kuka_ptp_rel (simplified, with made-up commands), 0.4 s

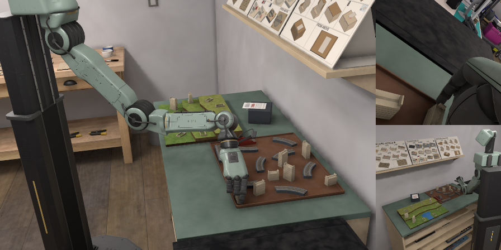R joints 3 38 59 -34 -82 67, 762 -143 35, 0 0 -100, 35 -94 0, 30, tips 19 22 148, 19 90 150, 8 52 90, -14 48 79. Torso joints 705. Base. Camera 983 -1353 876, -28 86 -42, 96 28 -6

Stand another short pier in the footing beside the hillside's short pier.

PTP_REL {A1 -0.01, A2 0.04, A3 -0.33, A4 -0.03, A5 0.22, A6 0.16}
GRIP(26.6)
SET_thumb({thumb_x -0.1, thumb_y 2.9, thumb_z 0.0})
SET_index({index_x 0.0, index_y -3.3, index_z 0.0})
